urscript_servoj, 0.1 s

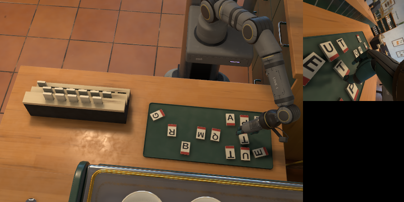R joints -36 60 -13 59 -21 84 109, 521 148 43, -19 -3 -98, 18 -98 0, 26, tips 13 13 105, 12 66 106, 5 36 62. Torso joints 520. Base. Camera 1169 -143 1334, -51 -6 -86, -10 99 -1
servoj([-0.6215, 1.0419, -0.2288, 1.0309, -0.3653, 1.4585, 1.9015])
rq_move(174)
set_thumb([0.013, 0.013, 0.105])
set_index([0.012, 0.066, 0.106])
set_middle([0.005, 0.036, 0.062])
set_torso([0.520])
set_base([0.000, 0.000, 0.0000])

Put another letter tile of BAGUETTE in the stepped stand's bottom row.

servoj([-0.6033, 1.1334, -0.2239, 0.9057, -0.3582, 1.4876, 1.8900])
rq_move(169)
set_thumb([0.013, 0.011, 0.105])
set_middle([0.005, 0.037, 0.061])
set_base([0.000, 0.000, -0.0001])
